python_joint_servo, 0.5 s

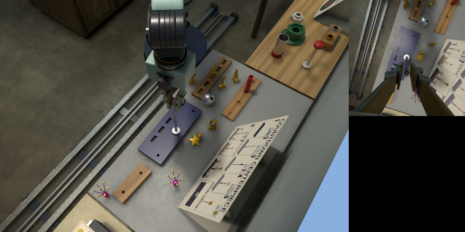R joints 52 55 55 0 70 24, 650 -803 261, 0 0 -100, 97 24 0, 20. Torso joints 156. Base. Camera 980 -1179 1077, -32 36 -87, 79 61 -4
arm.servo_j([0.915, 0.958, 0.968, 0.006, 1.215, 0.412])
arm.gripper.move(0.020)
torso.move(0.156)
base.move(0.000, 0.000, 0.000)

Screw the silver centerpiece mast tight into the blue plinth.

arm.servo_j([0.915, 0.961, 0.963, 0.005, 1.220, -0.385])
